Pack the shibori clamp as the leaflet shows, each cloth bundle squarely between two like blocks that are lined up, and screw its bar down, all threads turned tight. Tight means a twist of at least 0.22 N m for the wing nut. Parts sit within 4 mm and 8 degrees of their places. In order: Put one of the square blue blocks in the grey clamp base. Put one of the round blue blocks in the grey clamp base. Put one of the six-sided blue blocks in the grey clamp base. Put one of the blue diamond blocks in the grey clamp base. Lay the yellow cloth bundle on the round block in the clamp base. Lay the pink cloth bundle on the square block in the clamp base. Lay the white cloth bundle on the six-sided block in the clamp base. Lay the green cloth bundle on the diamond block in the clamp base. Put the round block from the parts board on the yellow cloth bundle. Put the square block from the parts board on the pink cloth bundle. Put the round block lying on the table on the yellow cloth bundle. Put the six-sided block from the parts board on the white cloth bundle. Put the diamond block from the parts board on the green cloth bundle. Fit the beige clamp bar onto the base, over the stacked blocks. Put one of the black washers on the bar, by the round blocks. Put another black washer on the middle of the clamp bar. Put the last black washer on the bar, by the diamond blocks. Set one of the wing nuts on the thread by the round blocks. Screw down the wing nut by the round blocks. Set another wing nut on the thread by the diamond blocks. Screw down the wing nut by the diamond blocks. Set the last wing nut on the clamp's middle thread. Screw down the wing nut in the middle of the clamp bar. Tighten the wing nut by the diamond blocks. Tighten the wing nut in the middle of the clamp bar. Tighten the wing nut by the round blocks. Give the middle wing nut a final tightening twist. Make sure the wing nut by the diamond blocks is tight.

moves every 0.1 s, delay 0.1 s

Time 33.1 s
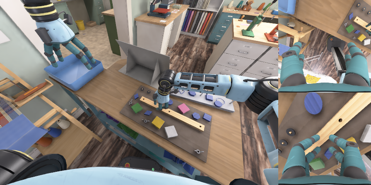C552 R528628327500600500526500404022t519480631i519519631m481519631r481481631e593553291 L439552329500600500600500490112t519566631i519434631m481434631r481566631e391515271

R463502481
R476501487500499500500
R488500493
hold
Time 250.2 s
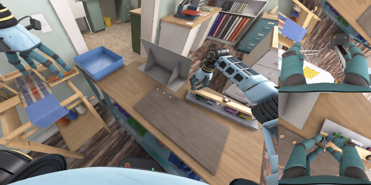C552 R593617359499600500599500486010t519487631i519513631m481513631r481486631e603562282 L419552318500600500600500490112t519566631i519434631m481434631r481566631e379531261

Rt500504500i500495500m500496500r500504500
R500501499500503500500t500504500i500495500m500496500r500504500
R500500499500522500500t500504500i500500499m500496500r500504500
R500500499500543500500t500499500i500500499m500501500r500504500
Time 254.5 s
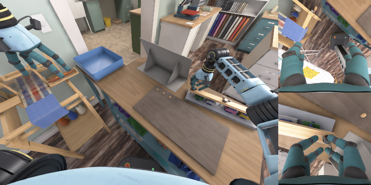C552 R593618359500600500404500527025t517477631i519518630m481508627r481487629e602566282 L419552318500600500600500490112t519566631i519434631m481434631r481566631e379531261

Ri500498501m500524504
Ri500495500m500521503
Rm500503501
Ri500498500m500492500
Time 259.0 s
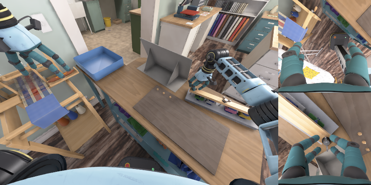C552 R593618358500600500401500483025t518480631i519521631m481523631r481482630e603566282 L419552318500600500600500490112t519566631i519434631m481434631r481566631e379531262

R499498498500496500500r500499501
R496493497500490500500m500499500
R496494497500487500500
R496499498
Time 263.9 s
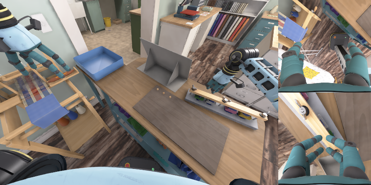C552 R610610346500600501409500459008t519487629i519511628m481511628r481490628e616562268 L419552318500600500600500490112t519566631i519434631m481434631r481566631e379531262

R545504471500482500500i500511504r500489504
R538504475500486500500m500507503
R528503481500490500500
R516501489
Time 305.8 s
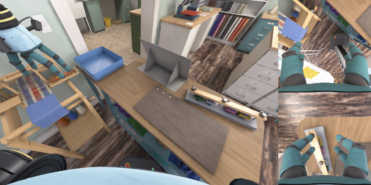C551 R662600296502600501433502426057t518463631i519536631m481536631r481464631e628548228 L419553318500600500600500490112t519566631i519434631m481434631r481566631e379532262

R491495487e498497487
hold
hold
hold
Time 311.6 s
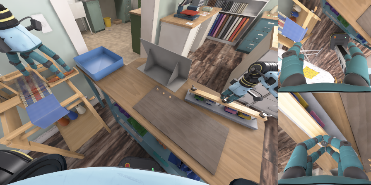C552 R631619334500600500405500469000t518489631i519503629m481510631r481496629e621563258 L419553318500600500600500490112t519566631i519434631m481434631r481566631e379532262

Rt501526485i499477484r499525483
R499499499500509499500
hold
hold
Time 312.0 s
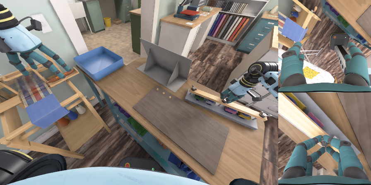C552 R631619334500600500403500477000t517489631i519503629m481511631r481497629e621563258 L419553318500600500600500490112t519566631i519434631m481434631r481566631e379532262

Rt502527484i499478485m499462472r499524484
hold
hold
hold
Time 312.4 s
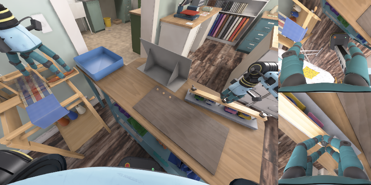C552 R631619334500600500402500478000t518489631i519503629m481511631r481497629e621563258 L419553318500600500600500490112t519566631i519434631m481434631r481566631e379532262

hold
R500500499500507500500
R500499499500511500500
hold
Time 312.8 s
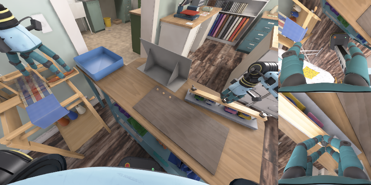C552 R631619334500600500402500479000t518489631i519503629m481511631r481497629e621563258 L419553318500600500600500490112t519566631i519434631m481434631r481566631e379532262

R499500499500508500500
Ri499478485m499461471r499523484
hold
hold
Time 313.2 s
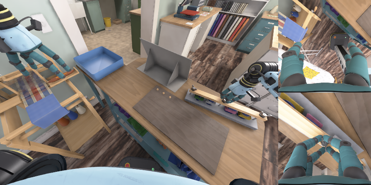C552 R631619334500600500401500485000t518489631i519503629m481511631r481497629e621563258 L419553318500600500600500490112t519566631i519434631m481434631r481566631e379532262

Ri499478486m499461471r499523485
R499499499500505500500
R499499499500509500500
R499499499500510500500
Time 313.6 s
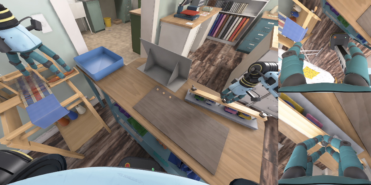C552 R631619334500600500401500486000t518489631i519503629m481511631r481497629e621563258 L419553318500600500600500490112t519566631i519434631m481434631r481566631e379532262

hold
Ri499479486r499522485
hold
hold
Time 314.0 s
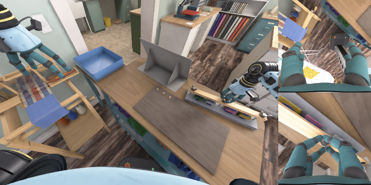C552 R631619334500600500400500491000t518488631i519502629m481511631r481497629e621563258 L419553318500600500600500490112t519566631i519434631m481434631r481566631e379532262

R499500499500508500500i499480486m499461470r499522485
R499500499500512500500
R499500499500512500500t501528483i499480487m499460470r499522486
hold
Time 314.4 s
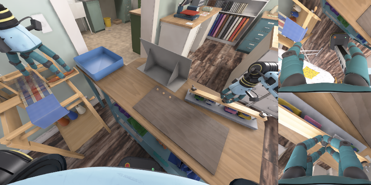C552 R631619334500600500400500497000t518488631i519502629m481512631r481497629e621563258 L419553318500600500600500490112t519566631i519434631m481434631r481566631e379532262

hold
hold
hold
R499499499500508500500i499481488m499460470r499521486
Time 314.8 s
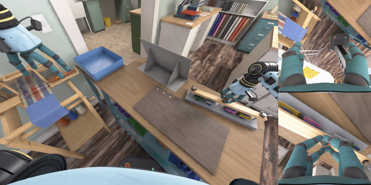C552 R631619334500600500400500500000t518488631i519502629m481512631r481497629e621563258 L419553318500600500600500490112t519566631i519434631m481434631r481566631e379532262

R499499499500511500500
hold
Ri499481488m499460469r499521486
Rt502529483i499482489m499460469r499520487
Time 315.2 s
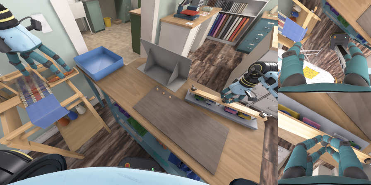C552 R631619334500600500400500505000t517488631i519502629m481512631r481498629e621563258 L419553318500600500600500490112t519566631i519434631m481434631r481566631e379532262

R499500499500505499500i499482489m499459469r499520487
Ri499482489m499459469r499520487
Ri499482489m499459469r499520487
Ri499482489m499459469r499520488
R500500499500506500500i498482489m499459469r498520488
R500500499500510500500i498482489m499459468r498520487
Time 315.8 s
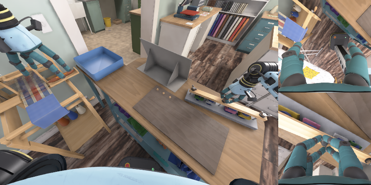C552 R631619334500600500400500506000t517488631i519502629m481512631r481498629e621563258 L419553318500600500600500490112t519566631i519434631m481434631r481566631e379532262

R499500499500511500500i498482489m499459468r498519487
R499500499500510500500i498483489m499458468r498519488
Rt502530482i498484490m499458468r498518488
Ri498485490m499458468r498518489
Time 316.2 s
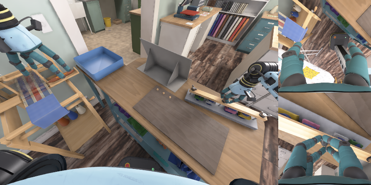C552 R631619334500600500401500511000t517487631i519501629m481513631r481499629e621563258 L419553318500600500600500490112t519566631i519434631m481434631r481566631e379532262

Ri498485491m499458468r498517489
Ri498485491m499458468r498517489
Rt502524487i498489493m499465478r499513492
R499499499t501509497i499496498m499487495r499505498
R499499499500503500500t500499500i500501500m500501500r500499500
R500498499500491500500t500497500i500503500m500503500r500497500
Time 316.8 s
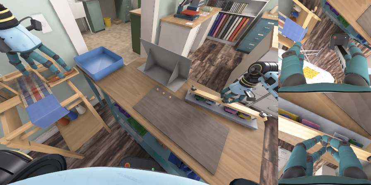C552 R631619334500600500401500513000t517486631i519501629m481514632r481498629e621563258 L419553318500600500600500490112t519566631i519434631m481434631r481566631e379532262

R500498499500478500500t500496500i500505500m500505500r500495500
R500498499500478500500t501492499i500517501m500508499r500483500
R500499499500485500500t502495500i500520501m500504499r500481500
Rt502499500i500514502r500487501
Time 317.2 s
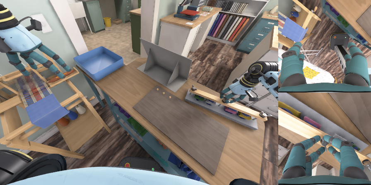C552 R631618334500600499400500497010t517481631i519507629m481519632r481492630e621563258 L419553318500600500600500490112t519566631i519434631m481434631r481566631e379532262

Ri500506501m500499500r500495501
R499499499i500500501
Ri500499500e500497500
hold
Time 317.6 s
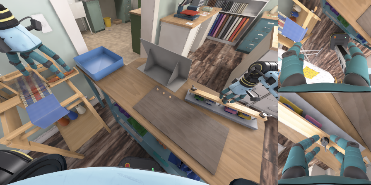C552 R631618334500600499400500491025t519480631i519521631m481520631r481479631e621563258 L419553318500600500600500490112t519566631i519434631m481434631r481566631e379532262

hold
hold
hold
R500489499
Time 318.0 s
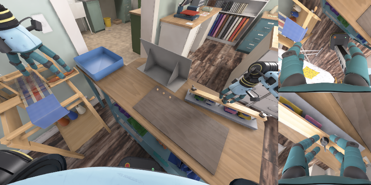C552 R631618334500600499400500491024t519480631i519520631m481520631r481480631e622563258 L419553318500600500600500490112t519566631i519434631m481434631r481566631e379532262

R499480500
R494475502501499500500
R487477507
R475485514500496500500
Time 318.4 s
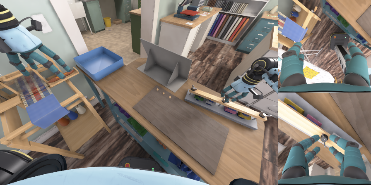C552 R630613334500600500400500491024t519480631i519520631m481520631r481480631e622561258 L419553318500600500600500490112t519566631i519434631m481434631r481566631e379532262

R464493521500494500500t500501500m500499500r500501500
R454499527500492500500t500506498i500491497m500490497r500509497
R448501530500490500500t500503500i500497500m500497500r500503500
R445503532500489500500t500508497i500488496m500488496r500512496
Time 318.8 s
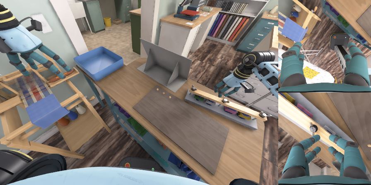C552 R619611341500600500401500485017t519483630i519517630m481516630r481483630e619562263 L419553318500600500600500490112t519566631i519434631m481434631r481566631e379532262

R444503532500489500500t500499501i500502501m500502501r500498501
R447503530500490500500r500498501
R451503527501491500500i500505502r500495502
R459503523501493500500
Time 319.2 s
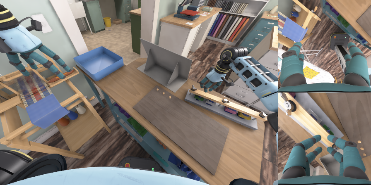C552 R602612351500600499404500473016t519484631i519515630m481515630r481485630e611563274 L419553318500600500600500490112t519566631i519434631m481434631r481566631e379532261

R468503518501495500500
R480502511
hold
hold
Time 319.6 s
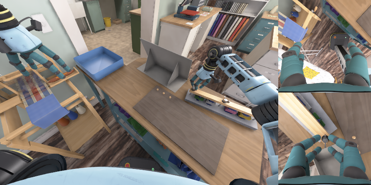C552 R592613357500600500405500468018t519483631i519517631m481517631r481483631e604564281 L419553318500600500600500490112t519566631i519434631m481434631r481566631e379532261

hold
hold
hold
R500506499
R500511499
